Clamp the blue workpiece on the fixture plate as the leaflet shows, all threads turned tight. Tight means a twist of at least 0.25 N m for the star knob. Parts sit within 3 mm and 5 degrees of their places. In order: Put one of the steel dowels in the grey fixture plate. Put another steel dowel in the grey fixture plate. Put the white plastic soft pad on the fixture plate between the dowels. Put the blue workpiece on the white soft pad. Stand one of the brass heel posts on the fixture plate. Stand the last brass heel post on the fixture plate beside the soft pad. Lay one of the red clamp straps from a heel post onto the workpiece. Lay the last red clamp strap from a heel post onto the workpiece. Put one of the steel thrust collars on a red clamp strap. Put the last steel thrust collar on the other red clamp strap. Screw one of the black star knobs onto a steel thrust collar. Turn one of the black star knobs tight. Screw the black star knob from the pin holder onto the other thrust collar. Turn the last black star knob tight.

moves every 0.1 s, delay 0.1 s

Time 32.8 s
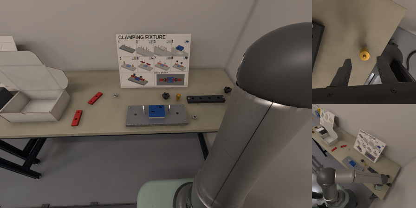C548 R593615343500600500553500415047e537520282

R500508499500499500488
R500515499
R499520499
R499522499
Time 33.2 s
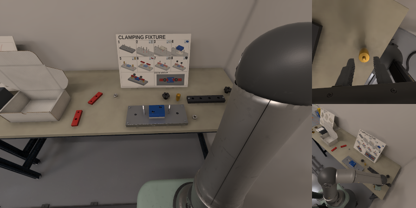C548 R593618343500600500554500416035e538521283

R500522500
R500517500
R500510500
R500504500
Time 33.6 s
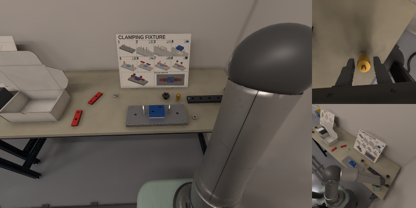C548 R593627343500600500554500416035e538523288

hold
hold
R500500500500500500478
hold
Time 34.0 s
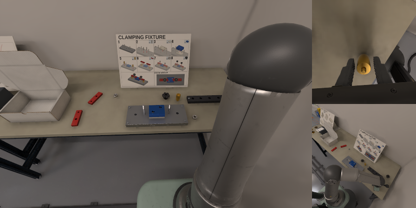C548 R593628343500600500554500416035e538523289

hold
hold
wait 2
R500493500
R499486500
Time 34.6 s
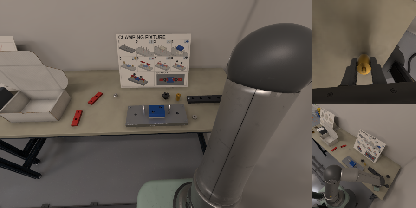C548 R593628343500600500554500416023e538523289

R493483501
R484484502
R469487503
R457491504
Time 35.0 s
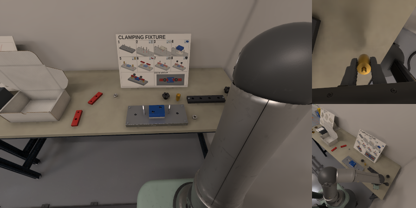C548 R588621343500600500554500416023e537521283

R451493504
R449494504
R449495504
R449495505
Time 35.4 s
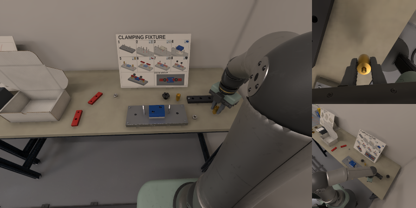C548 R569619345500600500554500416023e536518272

R449495505
R449495505
R449496504
R450498504
